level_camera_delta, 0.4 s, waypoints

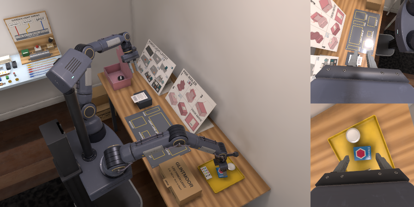R 436 1413 771, 28 96 4, 13 0 -99, 82. L -126 1091 1318, 30 85 -43, -83 1 -56, 26. Base. Camera 1485, 1 73 68, 100 -1 0

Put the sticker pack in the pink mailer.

R506552503500500500500 L500500500500500500500 B500500500
